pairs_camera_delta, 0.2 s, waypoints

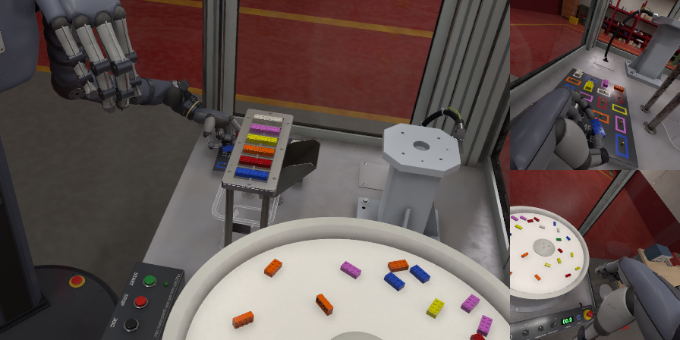R -172 -109 665, -6 78 62, 68 49 -55, 96, tips 15 -12 123, 21 106 124, 4 106 125, -13 107 122, -28 104 102. L -73 -60 1623, 29 92 -25, -94 22 -27, 16, tips 18 -25 107, 17 -67 109, 6 -45 63, -10 -43 56, -22 -42 50. Base. Camera 1721, 6 -78 -62

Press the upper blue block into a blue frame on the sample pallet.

R: position x=+0 y=+0 z=+0 | L: position x=-1 y=+9 z=+6 rotation rx=+0.1 ry=-0.1 rz=+0.1 grip=-15 thumb thumb_x=+0 thumb_y=-8 thumb_z=-3 index index_x=+1 index_y=+9 index_z=-4 middle middle_x=+0 middle_y=+0 middle_z=+0 ring ring_x=+0 ring_y=+0 ring_z=+0 little little_x=+0 little_y=+0 little_z=+0 | base forward=+0 left=+0 turn_left=+0.0
